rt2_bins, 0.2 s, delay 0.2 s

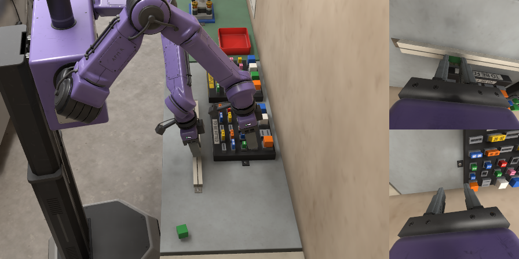R 537 -247 1011, 23 -2 -97, 11 99 0, 46. L 389 -155 901, 22 -4 -97, 18 98 0, 28. Base. Camera 176 -1152 1987, 15 70 -70, 98 -21 -1

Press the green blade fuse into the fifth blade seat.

0 98 108 123 129 131 133 131 150 125 143 128 128 128 255 128 128 128
